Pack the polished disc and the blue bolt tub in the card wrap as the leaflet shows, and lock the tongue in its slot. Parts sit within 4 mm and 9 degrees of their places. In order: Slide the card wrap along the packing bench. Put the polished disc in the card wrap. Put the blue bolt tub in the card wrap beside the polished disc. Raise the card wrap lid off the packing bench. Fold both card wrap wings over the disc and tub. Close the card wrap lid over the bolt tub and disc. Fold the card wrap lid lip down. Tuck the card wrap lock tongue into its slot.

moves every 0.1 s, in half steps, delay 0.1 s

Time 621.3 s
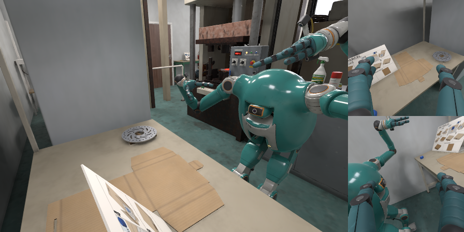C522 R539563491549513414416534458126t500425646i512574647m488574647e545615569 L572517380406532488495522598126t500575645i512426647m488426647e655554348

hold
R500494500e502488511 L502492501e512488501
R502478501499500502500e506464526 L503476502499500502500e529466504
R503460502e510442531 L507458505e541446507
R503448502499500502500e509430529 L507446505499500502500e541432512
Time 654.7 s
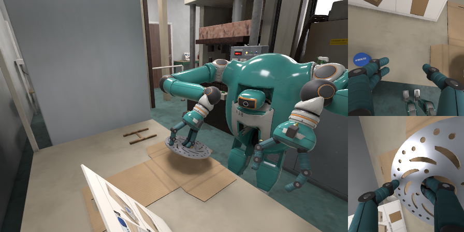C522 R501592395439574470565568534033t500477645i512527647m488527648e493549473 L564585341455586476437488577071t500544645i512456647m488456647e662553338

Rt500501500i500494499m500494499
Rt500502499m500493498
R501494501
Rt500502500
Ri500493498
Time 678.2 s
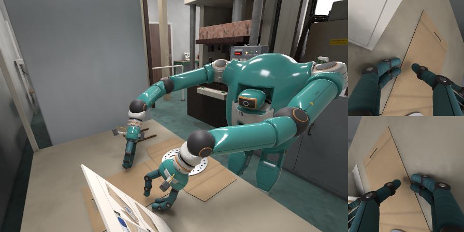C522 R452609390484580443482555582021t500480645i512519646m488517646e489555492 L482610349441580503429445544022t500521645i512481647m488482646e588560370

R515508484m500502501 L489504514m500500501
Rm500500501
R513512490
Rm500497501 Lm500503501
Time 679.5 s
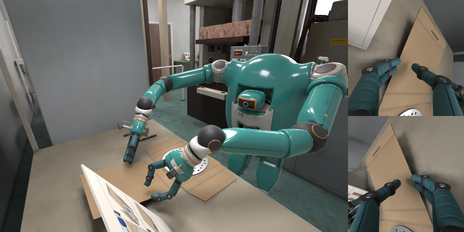C522 R455600390475568431471563572025t500480645i512519646m488526649e488554503 L484602351427568500441437550026t500520645i512481647m488473649e600571362

R541450520482482513500m500486495e501478557 L532446530493518521500m500518495
R544456523483482512500m500485495 L536452532495518520500m500519494
R533474515490488504500m500484495 L523472525496512513500m500519494
Rm500484495 Lm500519493
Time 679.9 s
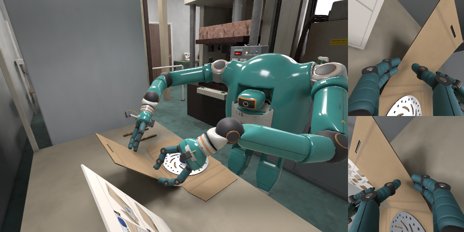C522 R462590395477556421456567560024t500480645i512519646m488524648e488550515 L491591355418557504456433560025t500520645i512481647m488475648e612575356

Rm500484495 Lm500518493
R510502493497498497500m500483494 Lm500519493
hold
Rm500483494 Lm500519494
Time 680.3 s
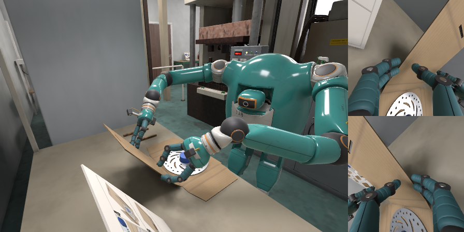C522 R463589396478556420455567559024t500480645i512519646m488523647e488549516 L492591356417556505458433562024t500520645i512481647m488478647e613575355

Rm500482494
L495494511m500519493
R504498498m500482494 L499494504m500520493
R496500507498500496500m500481494 L503494494503500503500
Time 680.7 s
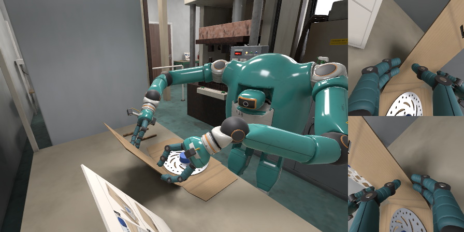C522 R463589397478556420454567559023t500480645i512519646m488522647e488549517 L492591356417556505458433562023t500520645i512481647m488479647e613575355

R485504510500504494500 L504498482506498500500
R475510512504506493500 L502508472507494496500
R484512529511500491500m500507502 L522512474504498487500m500492504
R512504551517490488500m500513505 L551504496505510480500m500485506
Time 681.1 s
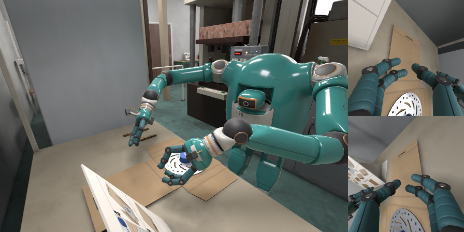C522 R460590399478557421458568561015t500480645i512519646m488504641e488549517 L493591352418557505456432559014t500520645i512481647m488497640e614574354

R532500564521484487500m500513504 L571500513507516476500m500486505
R540508568524482487500m500508502 L578508517505518474500m500492502
R540514568524482487500m500504501 L577516515504520473500m500496501
R537516566524482487500 L575520514505520472500
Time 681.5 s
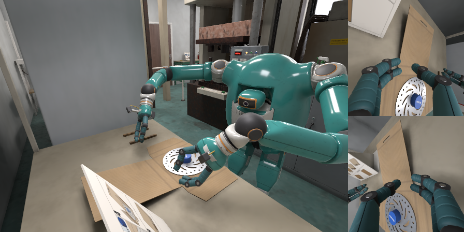C522 R465592412492570429457562566021t500480645i512519646m488517646e489542525 L507592353429569514451438561021t500520645i512481647m488483646e620571349

R537518566524482487500 L577520515507518473500
R538520567522482485500 L577520515507518473500
R538520567524480484500 L575522517505520472500e521496492
R537522566525480485500 L574522515505520472500
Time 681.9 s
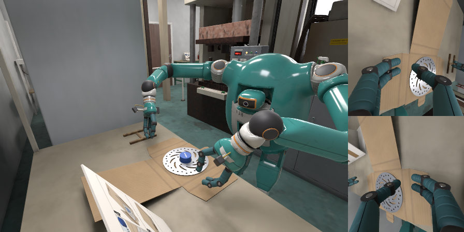C522 R475596429510582444453554570022t500480645i512519646m488519646e492538532 L527597357450582527448446566022t500520645i512481647m488481647e628568345

R537528563524482487500 L570526514507518473500
R534532560524482487500 L567534514505518474500
R525526543518486490500 L550526509502514480500
R510512518 L521510504
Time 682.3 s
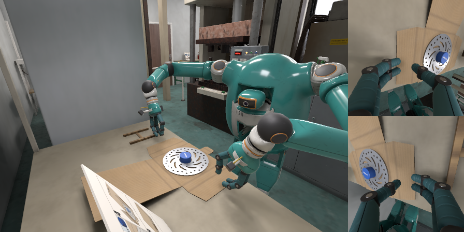C522 R483602441524588460449547572022t500480645i512519646m488519646e492537534 L541603360469588535448453571022t500520645i512481647m488481647e632568344

hold
L500502500501502499500
hold
hold
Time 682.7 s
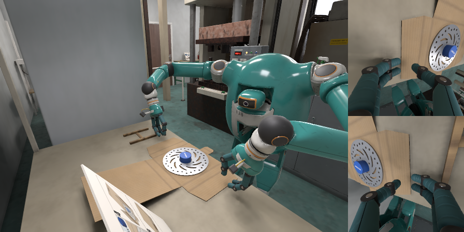C522 R484603444527589463448545572022t500480645i512519646m488519646e492537534 L544604361474589537448455573022t500520645i512481647m488481647e632568344

R501502499 L500502503
R510518493 L500520511
R517536488500498500500 L502538521
R515534490 L499536518
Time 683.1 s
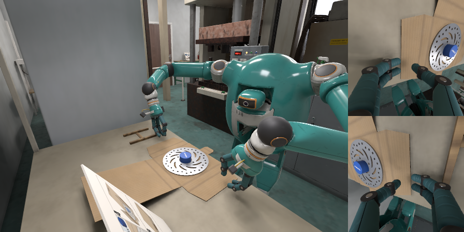C522 R485605443526589463448545572022t500480645i512519646m488519646e492538534 L544606362474589537448455573022t500520645i512481647m488481647e632569344

R510524493 L496524510
R508512491 L493512510
R508506489 L492506511
R511506486i500501501 L490504513
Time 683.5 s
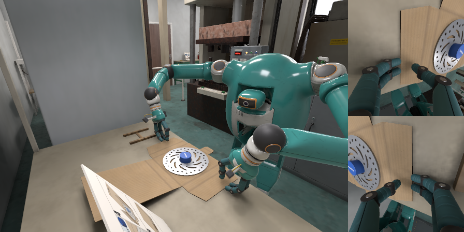C522 R487610441526589463447545572021t500480645i512519646m488518646e491541532 L543611365474589537448455573021t500520645i512482646m488482646e632572346

R510506481m500501501 L486504514
R497508472 L473506502
R478510462m500498501 L460508487
R466510454i500496501e488518458 L450508477
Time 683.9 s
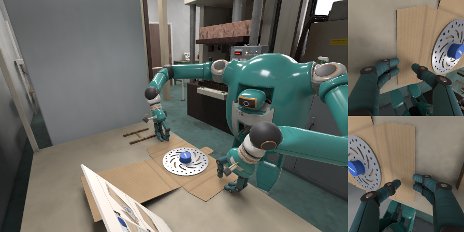C522 R487609439526590465447544573025t500480645i512522646m488522646e491542530 L541611365474590536448456573025t500520645i512478647m488478647e629571346

R465512453m500496501 L450508474i500504500
R466512451i500495500m500495500 L453508474m500504500
R469512451 L454508476i500505500m500505500
R472510448i500495500m500495500 L454508473i500506500
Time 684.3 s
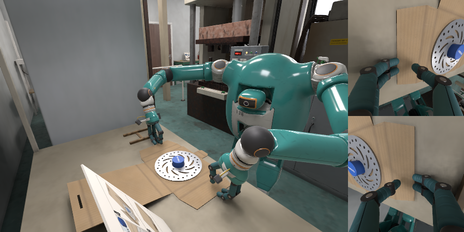C522 R479609432526590465447544573024t500480645i512521647m488521647e489544521 L533611358475590536447456573025t500520645i512478647m488478647e621568348

R473510450 L456508474m500506500
R486510462 L469508487i500507499
Ri500494500m500494500 L482508502m500507499
Li500507499
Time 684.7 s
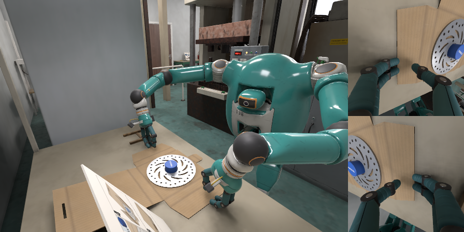C522 R473609426526590465447544573024t500480645i512521647m488521647e487547513 L527611352475590536447456573025t500520645i512478647m488479647e614564350

Li500508499m500507499
R508510483i500493500m500494500
R507504481m500493499 L486502512m500508499
R509496479 L485494513i500508499
R511484477 L483482517i500509498
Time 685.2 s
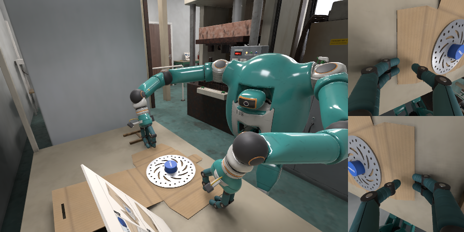C522 R473609426526590465447543573025t500480645i512522648m488522648e487547513 L527610352475590535447457573025t500520645i512478647m488478647e613564350

R512474476i500490498m500491498 L482472519m500510497
R515466476i500487496m500488496 L482464522i500513496m500512496
R519466474i500484495m500485495 L481464526i500515496m500514496
R523470470497498497500i500482494m500482495 L479470530503502503500i500517495m500516495
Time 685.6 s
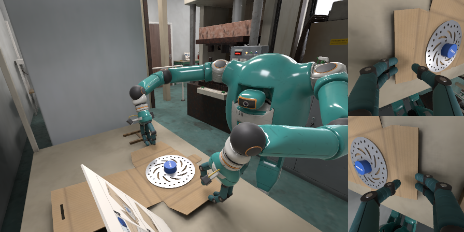C522 R473602423525590465447543573030t500480645i512527649m488527649e487544512 L525603353475590535447457573029t500521645i512474649m488474648e612561349

R522478471499498499500i500481493m500481494 L481478529i500518495m500518495
R508498491496498496500i500479493m500480494 L493498510i500519494m500519494
R492520511493498493500i500480493m500481494 L511522488507502504500i500518495m500517495
R475536518 L527536484
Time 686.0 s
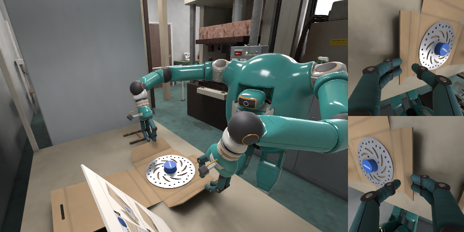C522 R474599423525590465447543573017t500480645i512514644m488514644e487542511 L525601353475590535447457573017t500521645i512486645m488487645e611559349

R468536508i500494498m500494498 L534536494i500505498m500504499
R465538494i500502502m500502502 L535536503i500497501m500494502e541536495
R469536484i500510504m500510504 L530534512501500501500i500490503m500490503
R487526479i500511504m500511504 L512528520i500489503m500490503
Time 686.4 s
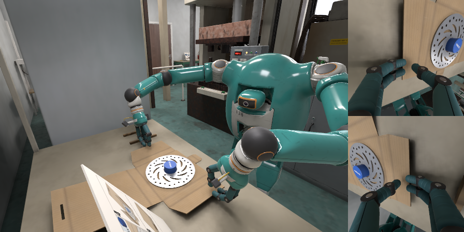C522 R466608423527589464447545572013t500480645i512510644m488510644e487548508 L533609353474589537448455573014t500520645i512489644m488488644e620567347

R504514479i500509503m500510503 L495516520i500492502m500491502
R515508478i500506502m500508502 L485508524i500495501m500493502
R519506477i500505501 L482504524i500496501m500494502
R514508483500500500500i500504501m500506501 L488506516i500497501
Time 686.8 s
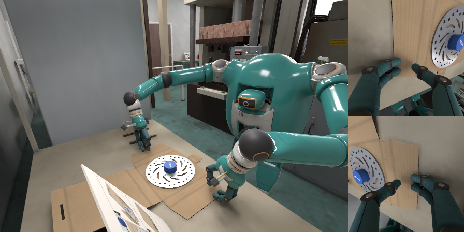C522 R468609419527589463447545572021t500480645i512518646m488518646e487549505 L531611357473589537448455573021t500520645i512482646m488482646e620568348

L494506506
Ri500503501m500505502 Li500498501m500496502
hold
R501506499 L499504501i500498501
R499494504 L503492497
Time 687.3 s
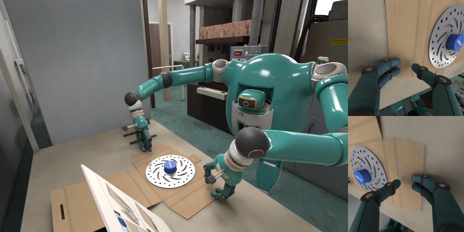C522 R469609417526589464447545572022t500480645i512519646m488520646e487549504 L530610359474589537448455573023t500520645i512480646m488481646e618568349

R496482513i500503501m500504502 L504482487i500499501
R504482542i500500501 L496482458i500501500
R516494565i500498500m500501501 L487492438m500499500
R514502549m500498499 L488500458m500502499
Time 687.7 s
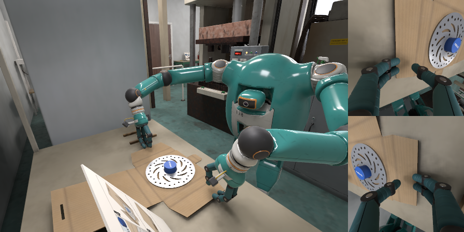C522 R469606423526589464447545572025t500480645i512521647m488523648e487547509 L530607352474589537448455572024t500520645i512480647m488478648e618566348

Rm500497499 L495502485
Lm500502499
Rm500498499
Lm500501500
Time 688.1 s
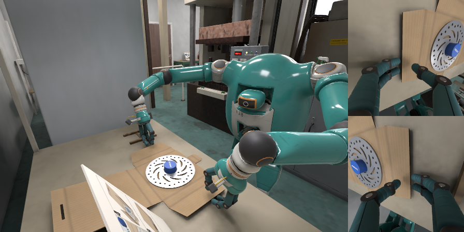C522 R470606427526589463447545572023t500480645i512520647m488521647e487546516 L528607349474589537448454573023t500520645i512480647m488480647e615563348

hold
hold
L500504500
hold
L499502501
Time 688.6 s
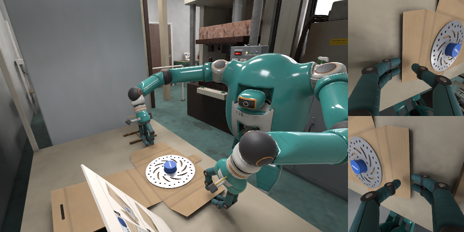C522 R470606427527589463447545572022t500480645i512520647m488519646e487546515 L528608349474589537448455573023t500520645i512480647m488481647e615563348

hold
hold
R500514500 L500514500
R501526499 L499524501
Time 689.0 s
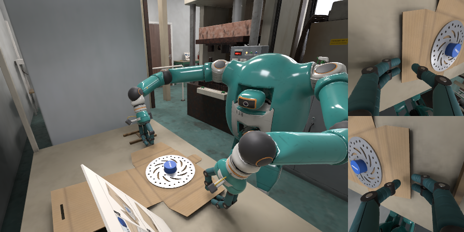C522 R470606427527589463447545572022t500480645i512520647m488519646e487547515 L528608349473589537448455573023t500520645i512480647m488481647e615564349

R504522496 L496522504
R505510491 L493510507
R508506489i500501500 L492506511
R510506487 L492506514
